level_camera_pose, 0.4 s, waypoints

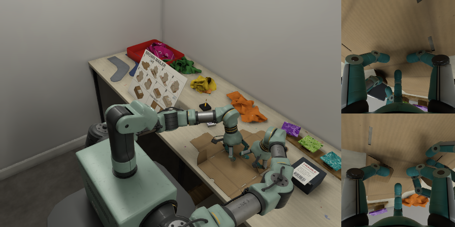R 422 942 825, -8 94 34, -45 -34 82, 40, tips 0 -29 132, 24 14 133, -24 14 133. L 351 969 859, 26 93 -24, -53 35 77, 40, tips 0 28 133, 24 -14 133, -24 -14 133. Base. Camera 984, 2 63 77, 100 -3 0
R606736456492594534455466582040t500500500i500500500m500500500 L588742465526593476447535577040t500500500i500500500m500500500 B500500500

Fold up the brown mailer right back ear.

R606736457t500501500 L588745465527593474447537576043t500505502i500499499
